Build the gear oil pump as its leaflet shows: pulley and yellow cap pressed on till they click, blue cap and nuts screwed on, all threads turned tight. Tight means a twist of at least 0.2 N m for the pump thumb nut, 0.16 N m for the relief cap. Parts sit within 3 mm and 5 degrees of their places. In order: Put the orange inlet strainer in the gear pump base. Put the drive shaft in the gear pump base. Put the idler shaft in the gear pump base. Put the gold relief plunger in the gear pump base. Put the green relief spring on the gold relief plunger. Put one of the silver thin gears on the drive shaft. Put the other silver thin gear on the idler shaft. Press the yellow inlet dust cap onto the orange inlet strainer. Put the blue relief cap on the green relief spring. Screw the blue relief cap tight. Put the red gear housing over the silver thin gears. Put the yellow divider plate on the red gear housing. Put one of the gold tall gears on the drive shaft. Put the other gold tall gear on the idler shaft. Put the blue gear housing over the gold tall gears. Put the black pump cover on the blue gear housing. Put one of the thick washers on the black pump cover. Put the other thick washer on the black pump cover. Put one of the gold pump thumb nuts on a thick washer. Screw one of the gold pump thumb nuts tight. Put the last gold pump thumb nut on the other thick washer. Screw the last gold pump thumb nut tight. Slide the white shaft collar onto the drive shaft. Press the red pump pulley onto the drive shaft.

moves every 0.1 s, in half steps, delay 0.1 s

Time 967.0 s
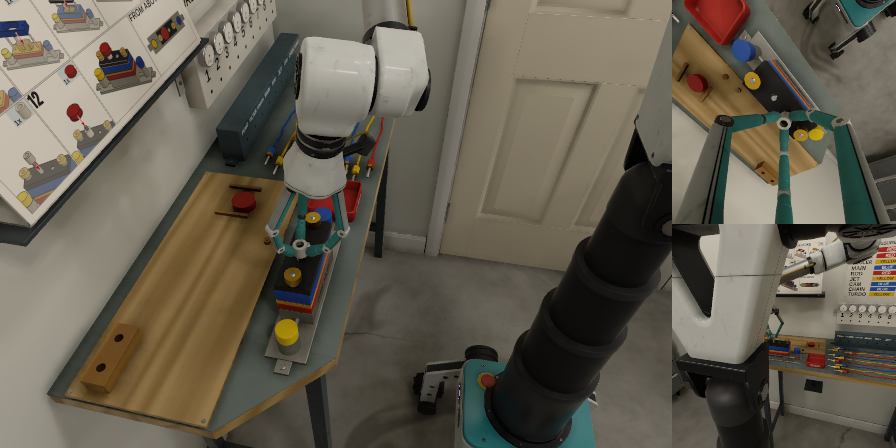C546 R483638370481598507511510401015t500487699i512508699m487508700e520540449

R503518499
hold
hold
hold
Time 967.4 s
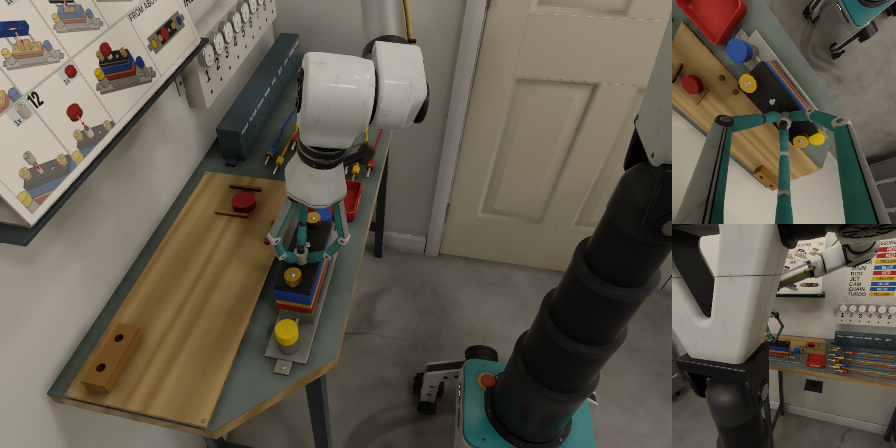C546 R483641370481598507511510401015t500487699i512508699m487508700e520542449

hold
Rt500506498i490496497m511494496
Rt500500499i500500501m500500501
Rt500499500i501500500m499500500
Rt500499500i501501500m499501500
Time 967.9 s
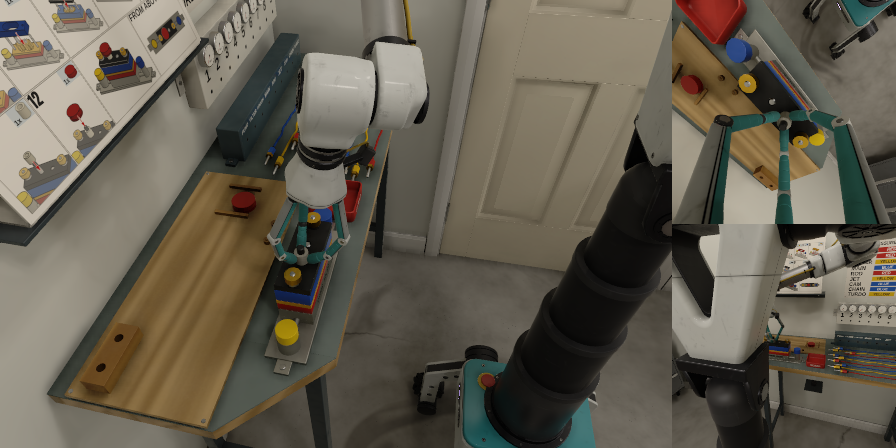C546 R483641370481598507511510401018t500486699i513509700m486509700e520542449

Rt500498500i501501499m499501499
R501494498t500497500i502501499m498501499
R498486504500496500500t500491500i507504499m493503499
R494474511501492498500t500486500i512506500m489506500
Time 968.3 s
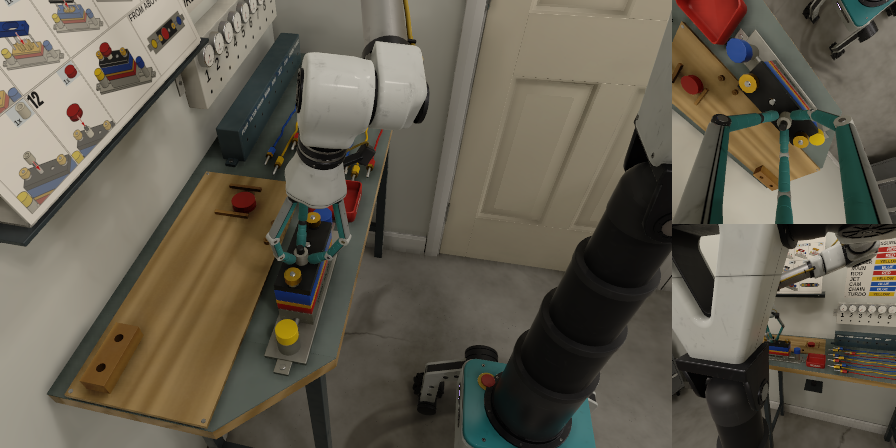C546 R483640370481598507512510401026t500481699i516510699m483510699e520541449

R487472525502484496500t500483500i515508500m486508500
R481474540503478495500t500488500
R466480561505466491500i506503500
R453484582506454489500
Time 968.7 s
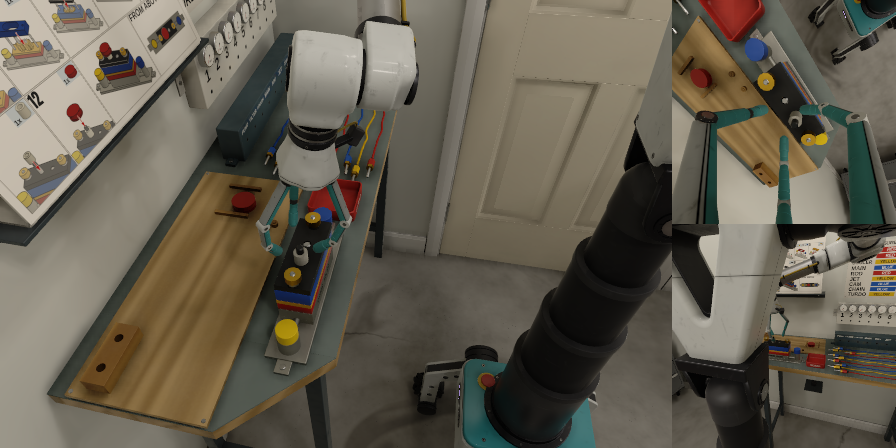C546 R479636376483598506524510403058t500465699i531518699m469518699e522537454

R444496599507442488500
R441510609507436488500e525486550
R442528614505434487500e525494546
R444542615504434489500
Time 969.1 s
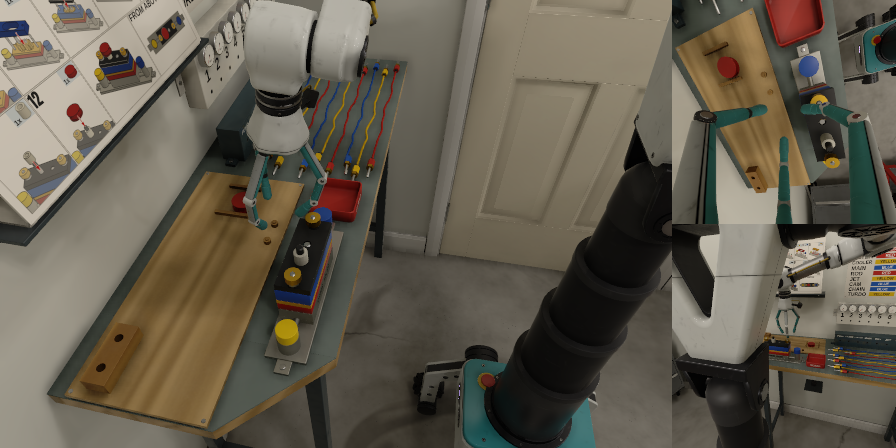C546 R469637394488599505557511418059t500464699i531518699m469518699e526534463

R449556611504436489500
R451564606503438490500
R454568598502444492500
R459570587502450492500
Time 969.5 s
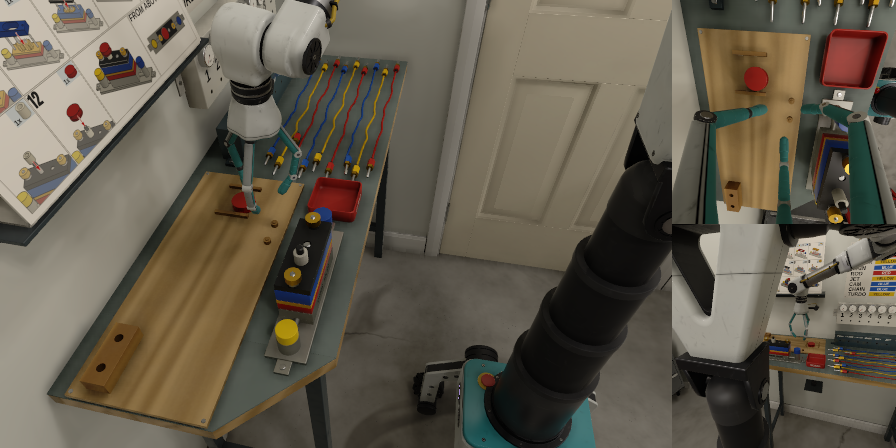C546 R461648413494600503583507444059t500464699i531518699m469518699e529539467

R469562565501462494500
R481550542502474496500
R491528520500486500500
R497512505
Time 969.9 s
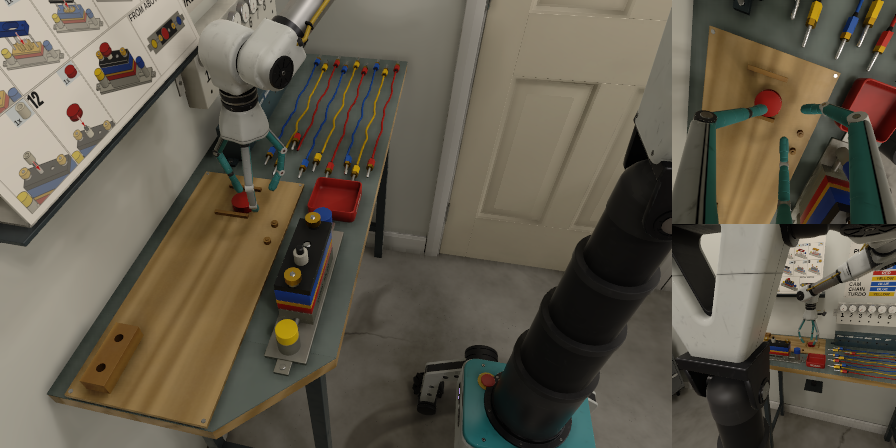C546 R456658423497600502592504460059t500464699i531518699m469518699e529545466

hold
R502498496
hold
Rt500484500i490494500m510494500
Rt500470501i487492502m513492502
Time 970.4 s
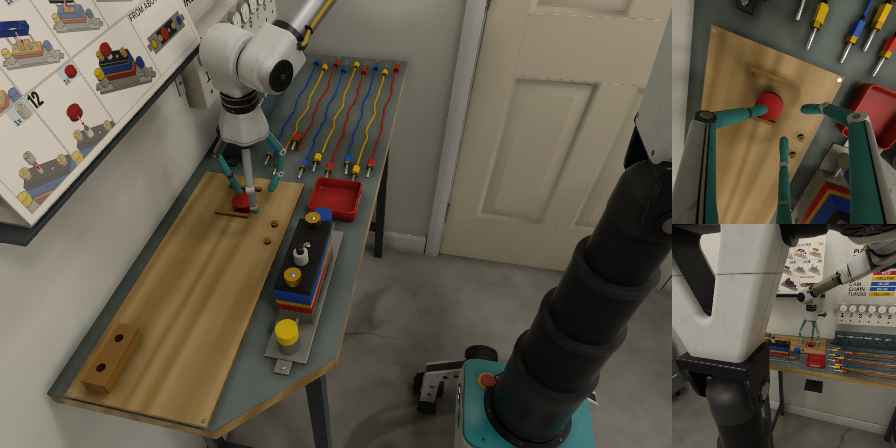C546 R456658423496600502592504461059t500464699i531518699m469518699e529546466

Rt500472500i487492502m513492502
Ri486492501m514492501
Ri486492499m514492499
Rm511494498
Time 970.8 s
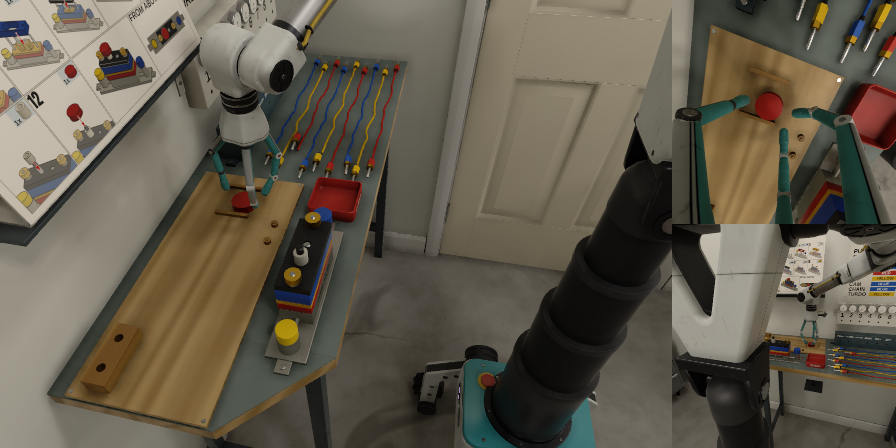C546 R456658423496600502592504461053t500433699i514508701m486508701e529546466

hold
hold
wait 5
R501510498
R501522498
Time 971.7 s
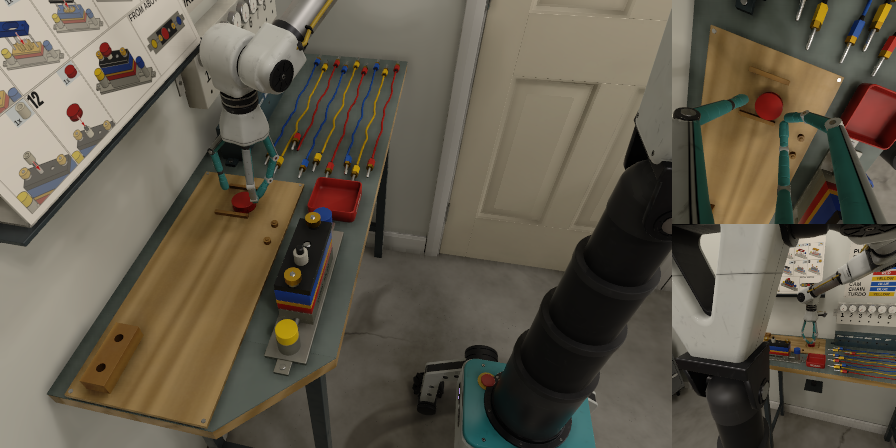C546 R456658423496600502592504461041t500433699i506503700m494504700e529546466

R502532496
R501530498e495516488
R501522498
R501514498
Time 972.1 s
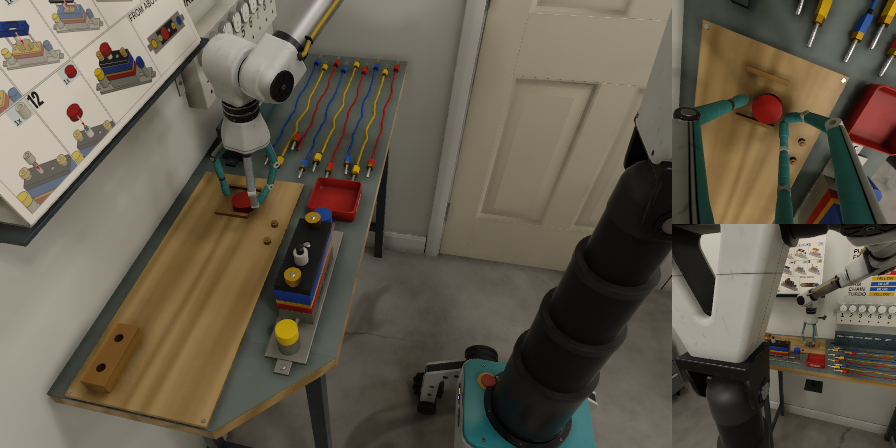C546 R456663423496600502592504461041t500433699i506503700m494504700e528548465

R497508501
R492502502
hold
hold
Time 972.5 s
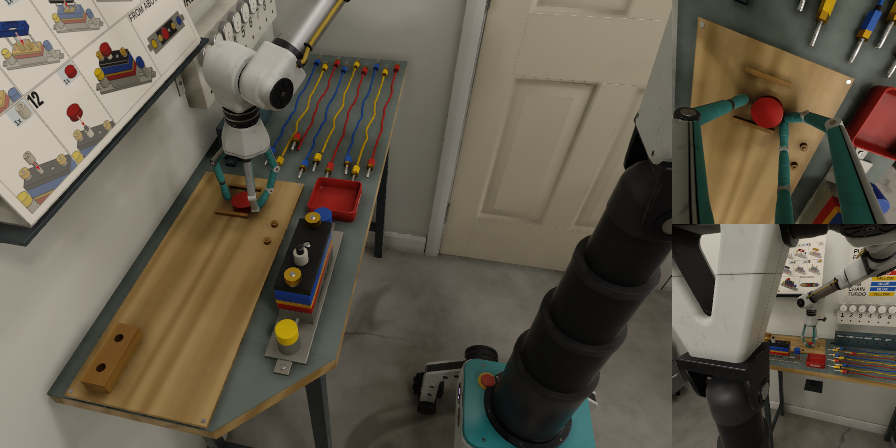C546 R455665423496600502592504461041t500433699i506503700m494504700e528549464

R501498498
hold
hold
Rt500527500
Rt500528500i499500499
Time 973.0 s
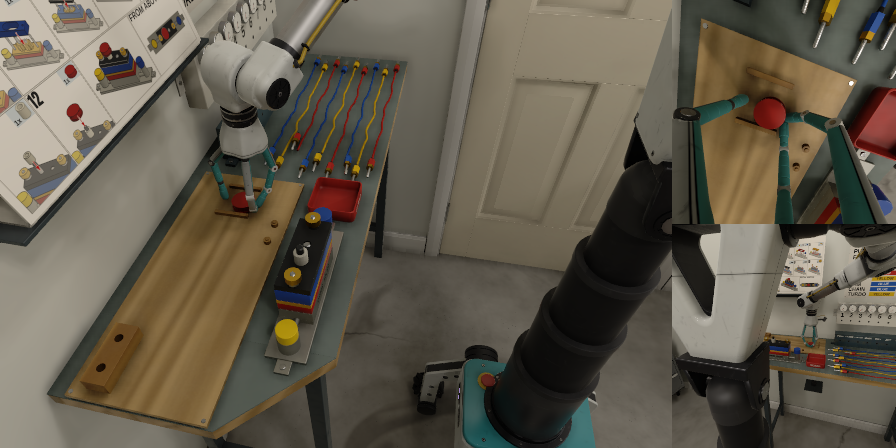C546 R454665423496600502592504461037t500439700i506503700m494504700e528549464

Rt500525500
Rt500521499m501498500
Rt500524497i498495498m502494499
Rt500524497i498491498m502490499
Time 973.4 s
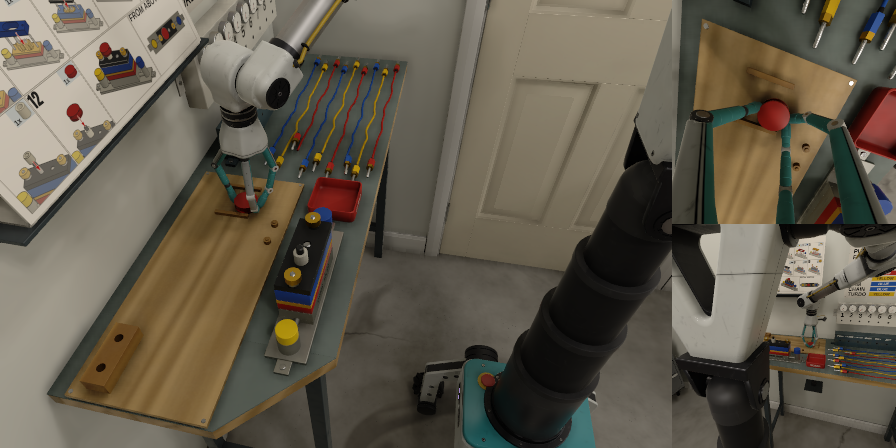C546 R454665423496600502592504461029t500459700i506509700m494509700e528549464

Ri497484497m502484497
Ri497479495m502478495
Ri495475494m504475494
hold
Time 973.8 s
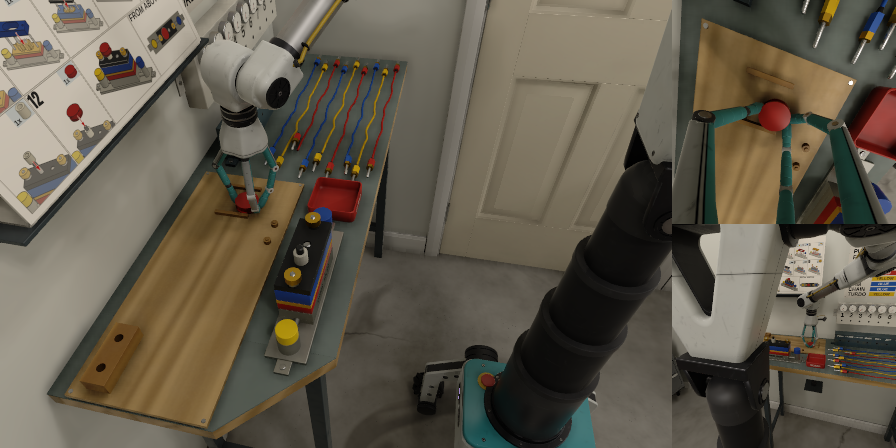C546 R455665423496600502592504461028t500457701i506507700m494507700e528549464

hold
hold
R506482494502500501500
R511462488503500504500
R525432470
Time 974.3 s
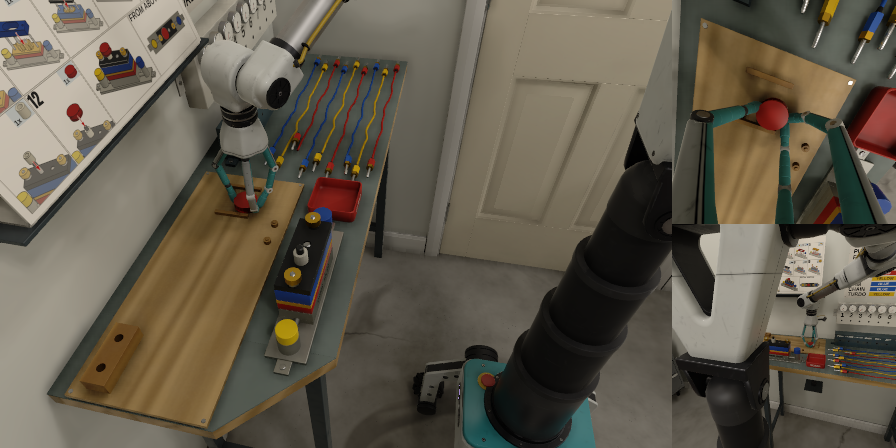C546 R455664423496600502592504461027t500455701i506505700m494505701e528548464

R540414451502500505500
R549402431e507438520
R550402416e498438504
R550406404
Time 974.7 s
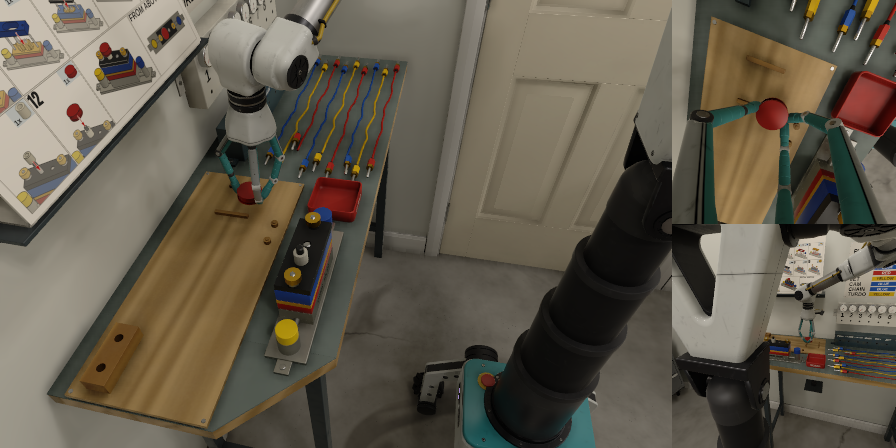C546 R461650415493600503592508461027t500455701i506505700m494505701e529538468

R551412398500500496500
R552422392498500495500
R557432387498498495500
R561448380498498495500e477474455
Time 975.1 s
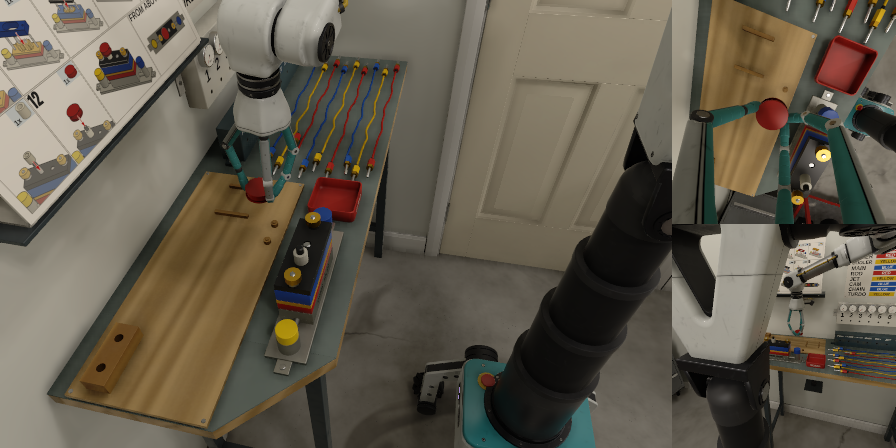C546 R469637400494600503592506461027t500455701i506505700m494505701e527532465

R564462378e472480443
R562478381e473488442
R560492389499500497500e474498443
R550506413
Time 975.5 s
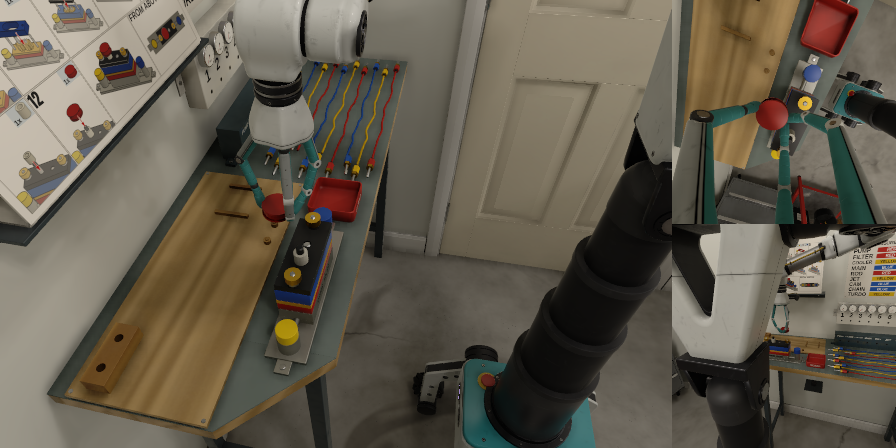C546 R480630378496600502592504461027t500455701i506505700m494505701e522528453

R534514437
R521514466
hold
hold
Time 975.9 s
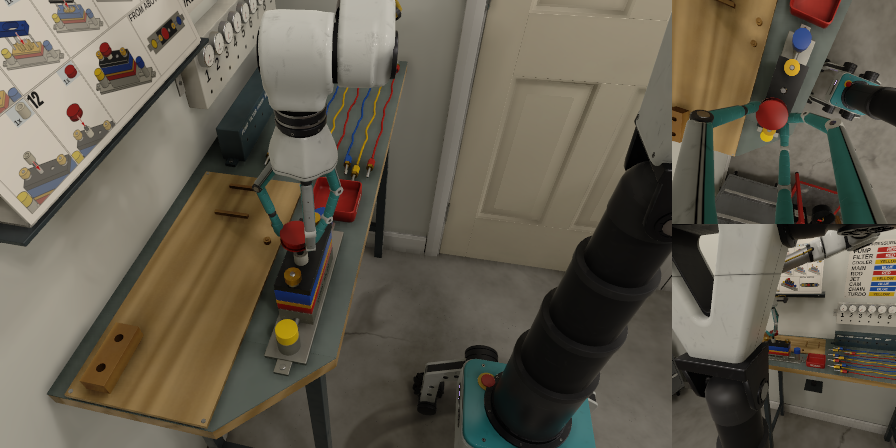C546 R486632368497600502592503461027t500455701i506505700m494505701e520530448

hold
hold
hold
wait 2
R502496496498500495500
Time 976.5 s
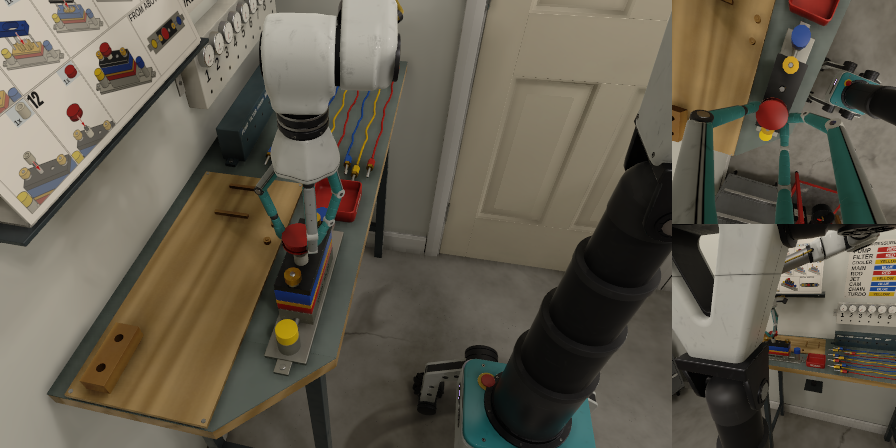C546 R486632368497600501592503461027t500455701i506505700m494505701e520530448

R500496496496500486500
R500498496493500483500
R499502497
R501506498
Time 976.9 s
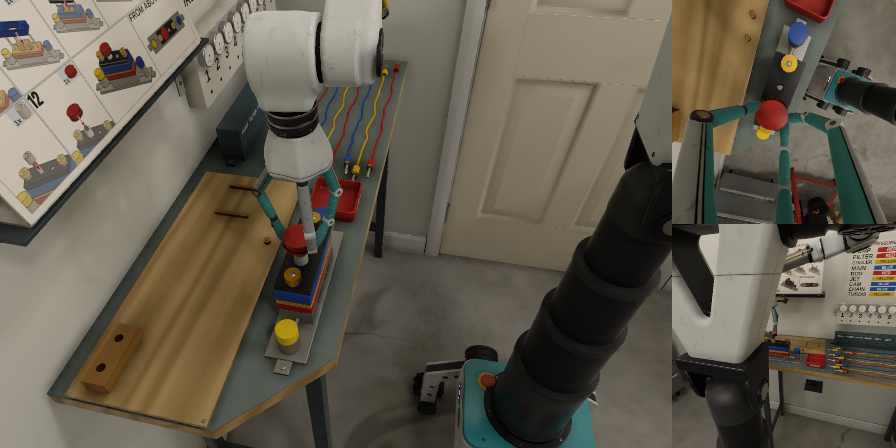C546 R487632367505600499592495461027t500455701i506505700m494505701e520532448

R501508498
R502510496
R502512496
R502512496
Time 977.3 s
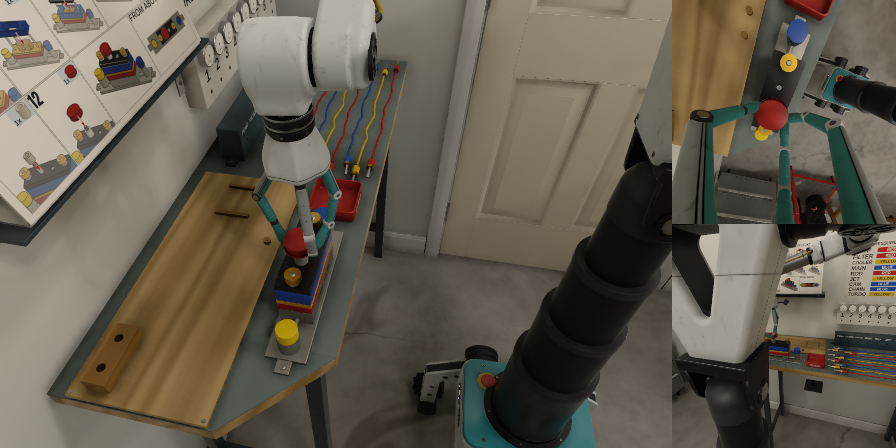C546 R487634367506600498592494461027t500455701i506505700m494505701e520533448

R501512498
R501508498
hold
R502500496
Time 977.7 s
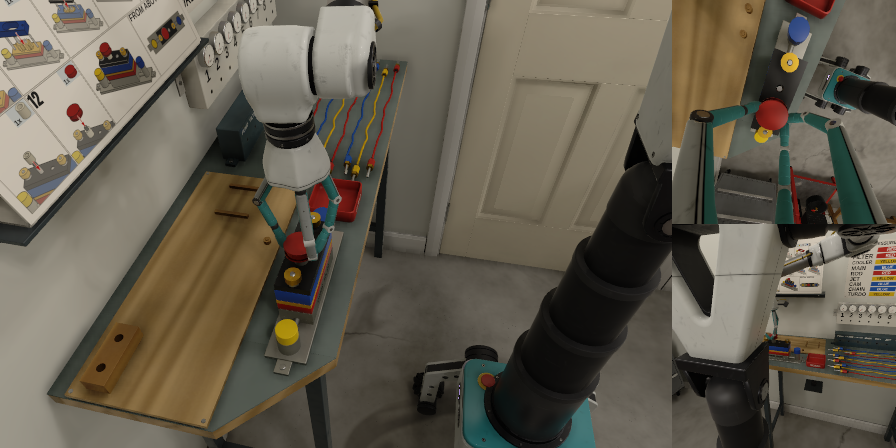C546 R487636367505600498592494461027t500455701i506505700m494505701e520534448

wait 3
R503504499
R503508499
R503512499
R503516499i500498499m501498499
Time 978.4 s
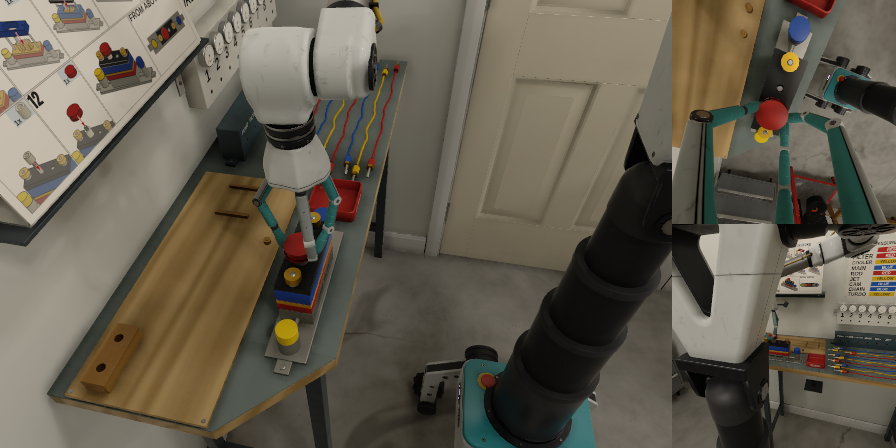C546 R487636367505600498592495461027t500455701i506504700m494504701e519534448

R501520498i499497498m502497497
R503522499i499495497m502495496
R506522497i498488496m502488495
Ri497482496m502481496
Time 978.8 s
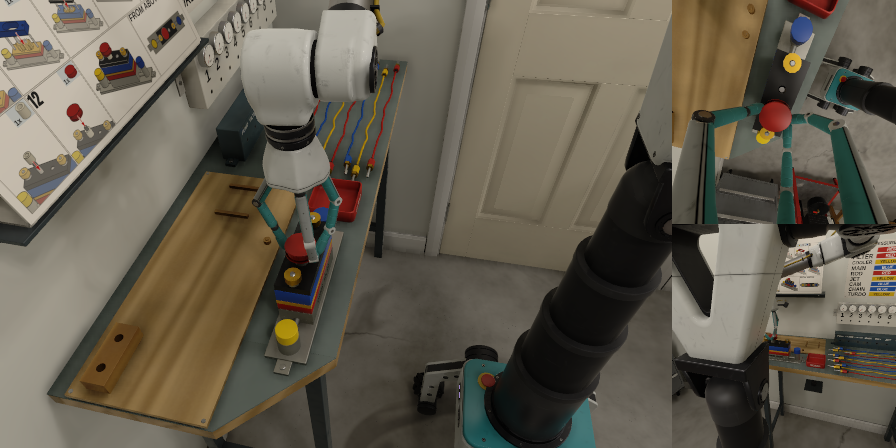C546 R486637368504600499592496461029t500460700i506510699m494510699e519535447

R508514498i496476496m503475496
R506508497
R505502498
R505498498
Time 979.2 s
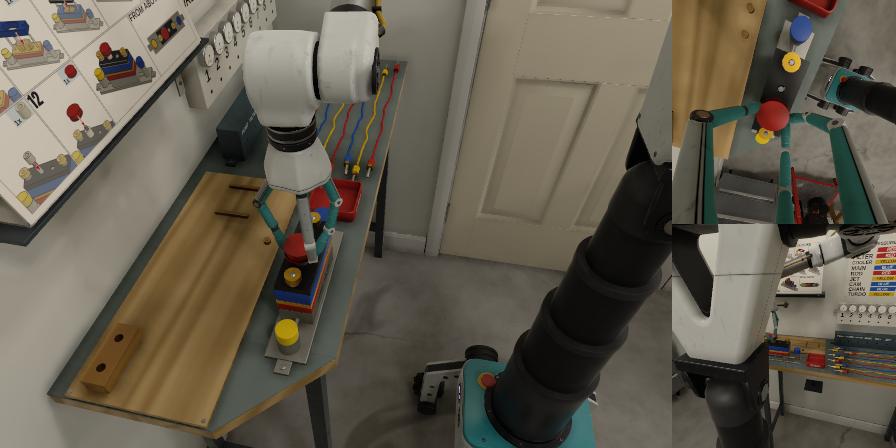C546 R486637367504600499592496461027t500455700i506505700m494505699e519535447

hold
R504498497
hold
hold
